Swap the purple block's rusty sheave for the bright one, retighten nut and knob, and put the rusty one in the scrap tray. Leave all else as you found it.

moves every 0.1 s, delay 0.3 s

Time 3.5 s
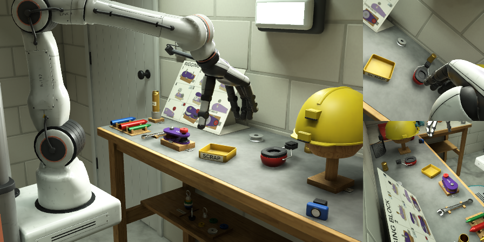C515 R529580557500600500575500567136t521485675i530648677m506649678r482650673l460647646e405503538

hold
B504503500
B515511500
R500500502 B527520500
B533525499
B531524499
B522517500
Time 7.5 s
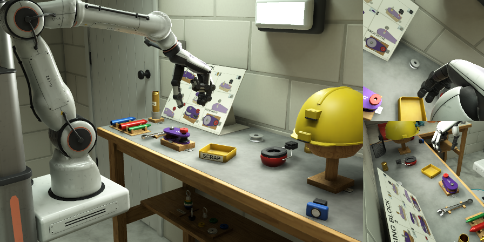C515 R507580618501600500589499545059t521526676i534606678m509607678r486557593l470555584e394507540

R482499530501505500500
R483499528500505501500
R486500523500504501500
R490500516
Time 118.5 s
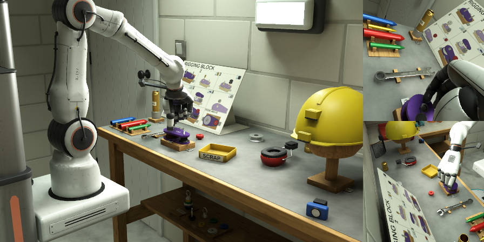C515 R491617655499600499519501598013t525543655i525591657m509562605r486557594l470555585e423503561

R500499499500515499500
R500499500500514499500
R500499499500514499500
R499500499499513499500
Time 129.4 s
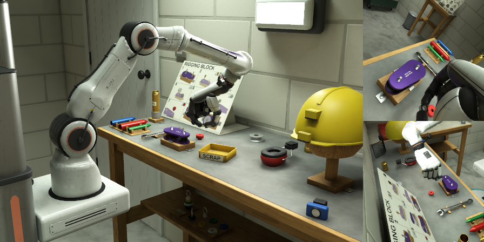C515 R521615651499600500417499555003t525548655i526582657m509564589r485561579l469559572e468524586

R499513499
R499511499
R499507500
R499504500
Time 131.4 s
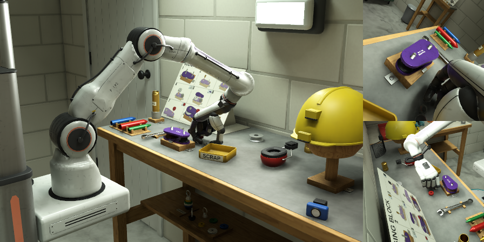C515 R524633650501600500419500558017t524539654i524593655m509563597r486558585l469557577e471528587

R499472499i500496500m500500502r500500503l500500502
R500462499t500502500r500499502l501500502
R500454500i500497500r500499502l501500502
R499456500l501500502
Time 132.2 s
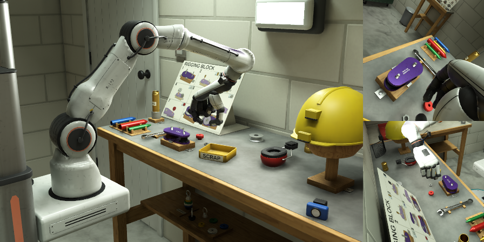C515 R524612650501600501419501558014t524542654i524592657m509562605r486557594l470556584e466523584

hold
hold
Rt500499502i500501503m500500501
Rt500490511i498513513m499501513
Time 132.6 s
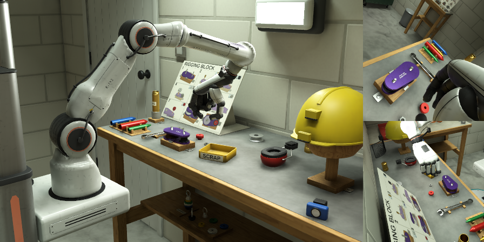C515 R524607650501600500419500558014t524542654i524592657m509562606r486557594l470556584e466522584

Rt499471522i502533521m497520549
Rt500455519i507546515m496560566
Rt499457507i505538504m498579551
Rt498475499i507517500m503555519
Rt498489498i505506499m504531502
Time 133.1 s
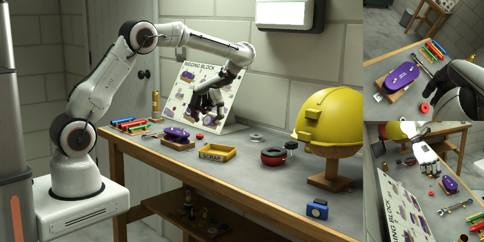C515 R524607650501600500419500558037t524528669i523610673m508564628r486557594l470556584e466522584

hold
hold
hold
R495499499500508500500t500510501i500495500m500495499
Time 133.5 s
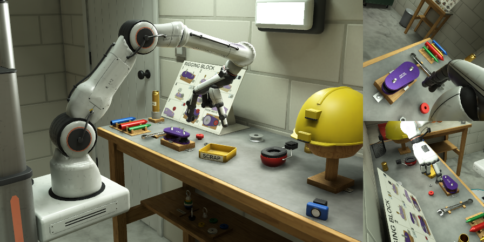C515 R524607650501600500419500558136t522485676i533644679m509646679r486557594l470556584e466522584

R490499499500517500500t500515501i500489500m500489499
R484498498500527499500t500515501i500491500m500488500
R480499498500535499500t499512500i500495498m500487500
R478498498501539499500t499513500i500494499m500487500
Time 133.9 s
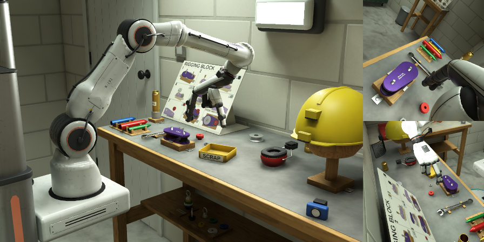C515 R523607650500600500424500565131t522491676i533641679m509646678r486557594l470556584e465521583

R478498498501539499500t500513500i500490500m500488500
R478498498501538499500t500511500i500488500m500488500
R478499498502538499500t500503500i500488500m500489500
R480499498502533498500t500502500i500491500m500495500
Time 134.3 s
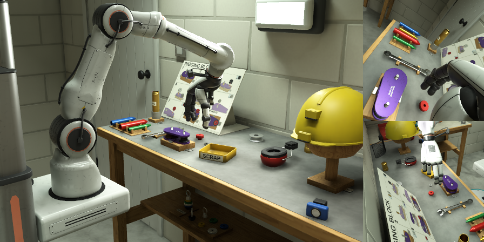C515 R516607650500600498459502591103t521507677i533632678m509630678r486557594l470556584e449510574

R483498498501528498500t500502500m500497500
R485499498500526499500i501500500r500500499
R487499499500523499500t500499500i500499500
R488499499500520499500t500503500i500498500m500498500
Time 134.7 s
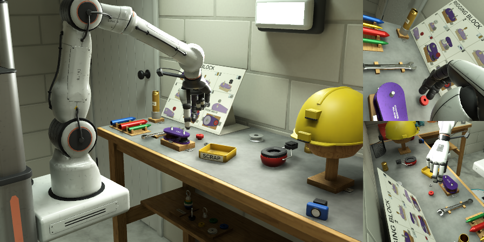C515 R506607650500600499518501598079t521516677i533616678m509617678r486557594l470556584e428504563

R489499499500518499500t500499500i500499500m500499500
R490499500500517499500t500501500
R491498500500516499500t500499500m500501500
R491499499500515500500
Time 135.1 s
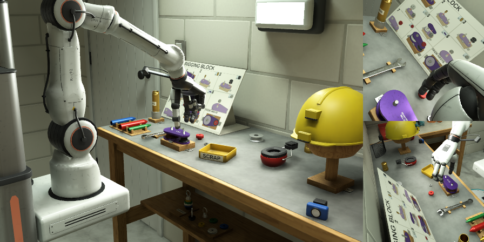C515 R501607649500600499550500587075t521518677i534615678m509615678r486557594l470556584e418503556

R491499499500515500500
R492500499499514500500
R494499500499511499500
R497499500500507499500
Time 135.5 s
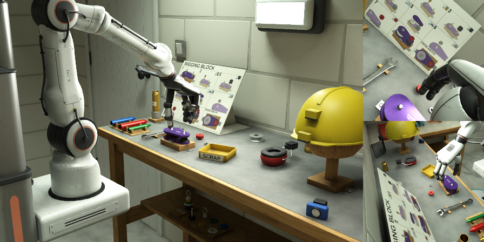C515 R497606649500600500570500572076t521518677i534615678m509615678r486557594l470556584e413503551

R499500499500503500500
R500500499
hold
hold
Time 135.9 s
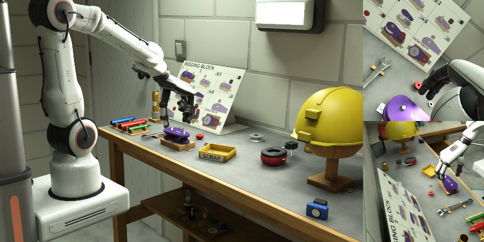C515 R495606649501600500579499561077t521518677i534615678m509615678r486557594l470556584e412503549

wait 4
R501505500
R501510500500501500500
R501516499
R500518499500501500500
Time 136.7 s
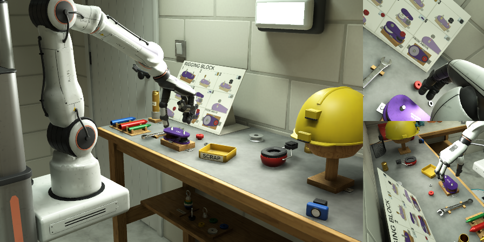C515 R495606649501600500579500561077t521518677i534615678m509615678r486557594l470556584e412503550

R500517499
R500511499
R500507499
R500504499
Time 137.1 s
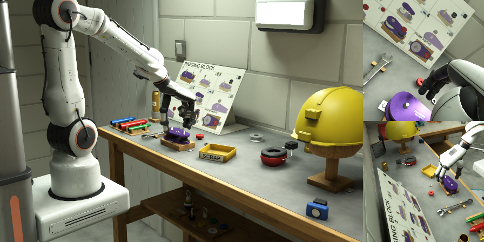C515 R495613649500600499580500560077t521518677i534615678m509615678r486557594l470556584e415503552

R500502500
hold
hold
R500499499t500503500i500497500m500497500
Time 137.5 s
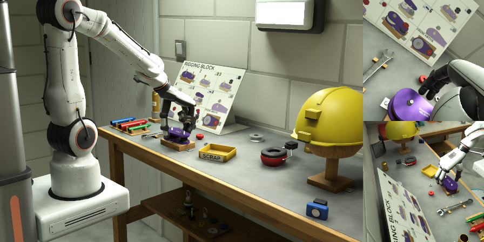C515 R495617649500600499580500560077t521518677i534615678m509615678r486557594l470556584e416503554

Rt500508500i500492500m500492500
Rt500512500i500488500m500488500
Rt500511500i500488500m500488500
Rt500498500i500494500m500495500
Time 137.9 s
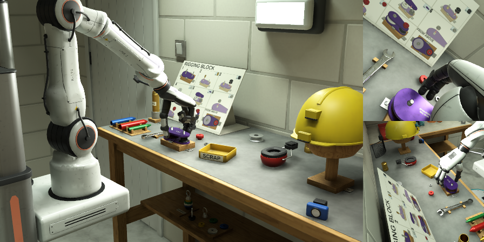C515 R495617650500600500580500560073t521519677i534613678m509614678r486557594l470556584e416503554

Rt500500499i500498499m500501500
Rt501509498i499496499m500499499r500500498l500500499
Rt501517497i499493498m500494498r500500496l500500496
Rt502520497i499490498m500492498r500500496l501501496
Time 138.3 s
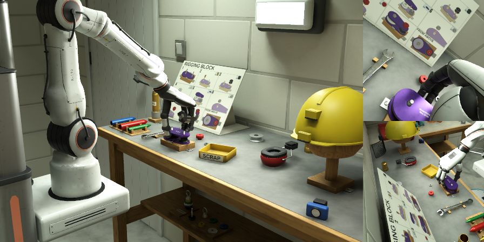C515 R495617650500600500580500560058t521524677i534604679m509603678r486557594l470556584e416503554

Rt502518497r500500496l501501496
Rt502519497i499489498m500492498r500500496l501501497
Rr500501496l501501497
Rr500501496l500501497
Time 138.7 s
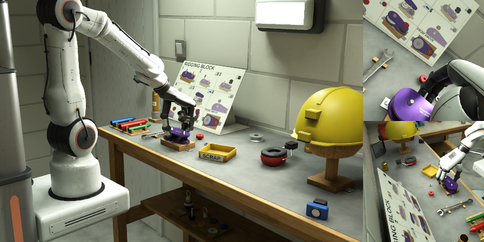C515 R495617649500600500580500560054t521527676i534604678m509602677r486557590l470556581e416503554

hold
R500495499r500501496l500501497
R500490499
R500484500r500501497l500501497
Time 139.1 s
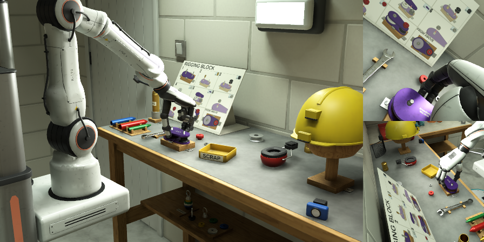C515 R495617650500600500580500560054t521528676i534604678m509602677r486558584l470558576e416503554

R500481500r499502498
R500487499
R500495499
Rr500502499
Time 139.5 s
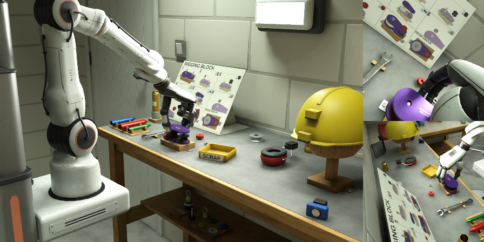C515 R495612650501600500580500560054t521527676i534604678m509602677r486559581l469559573e415503552

hold
R501499500
R506497504
R513496510
R524497519
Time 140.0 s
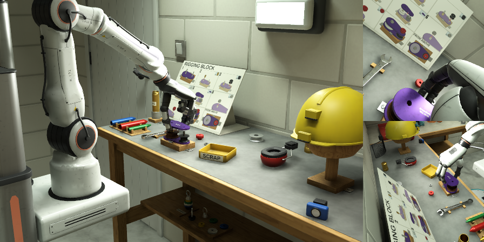C515 R495610649501600500580500560054t521528676i534604678m509602677r486561579l469560572e414503551

R532499526
R536500528500499500500
R534501527
R530508524
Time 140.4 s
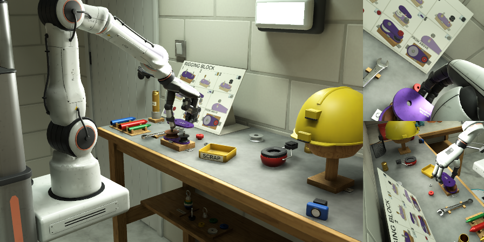C515 R501609654500600499580500560054t521528676i534604678m509602677r486561579l469559572e418503557

R524518518
R513524509
R503523502
R499517499
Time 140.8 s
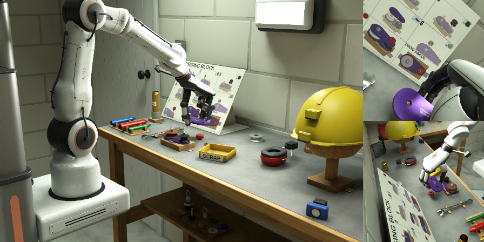C515 R515611666499600498579502561054t521528676i534604678m509602677r486561579l469560572e431505571

R499512498
R499509498
R500507499
R499505499
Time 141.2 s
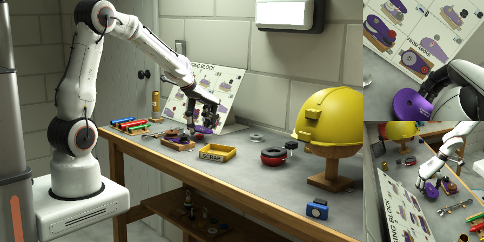C515 R519621669500600499579501561054t521528676i534604678m509602677r486561579l469560572e436507577

R499504499
hold
hold
R500500499t502514498i499492499m499494499
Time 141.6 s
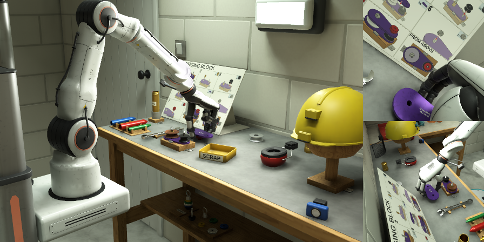C515 R519625669500600499579500561054t521528676i534604678m509602677r486561579l469560572e437508578

Rt501505500i500497500m500498500
Rt500499500i500501500m500501500
Rt500499500i500501500
Rt500499500i500502500m500502500
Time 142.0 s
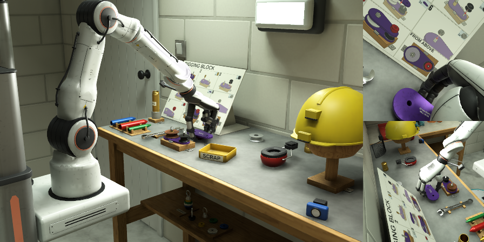C515 R519625669500600499579500561055t521527676i534604678m509602677r486561579l469560572e437508578

Rt500498500i500502500m500503500
Rt500495500i500505500m500507500r500499502l500499502
Rt500492500i500508500m500510500
Rt500494500m500508500r500497508l501497507
Rt500497500r500498505l501499504
